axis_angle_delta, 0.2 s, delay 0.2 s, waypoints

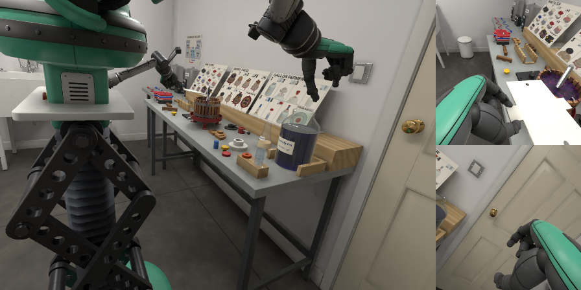R 467 -260 1147, 51 1 -86, 86 0 51, 32, tips 15 14 124, 15 79 125, 6 44 74, -10 40 66, -22 39 59. L 408 551 1025, 68 5 -74, 7 -100 0, 14, tips 17 -26 124, 15 -64 126, 6 -45 62, -10 -43 56, -22 -41 51. Base. Camera -12 -608 1184, 48 80 -35, 87 -48 10

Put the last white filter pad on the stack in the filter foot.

right position: 0.0 0.2 0.1; rotation: -0.41 0.86 -0.30 0.6; gripper: 3.3; thumb: 0.0 -0.1 0.0; index: 0.0 0.1 0.0; middle: 0.0 0.0 0.0; ring: 0.0 0.1 -0.1; little: 0.0 0.0 -0.1
left position: 0.0 0.1 -0.1; rotation: -0.26 -0.32 0.91 0.4; gripper: 0.1; thumb: 0.3 -3.4 -1.3; index: 0.6 3.2 -1.5; middle: 0.0 0.0 0.0; ring: 0.0 0.0 0.0; little: 0.0 0.0 0.0
base: 0.5 6.7 0.1
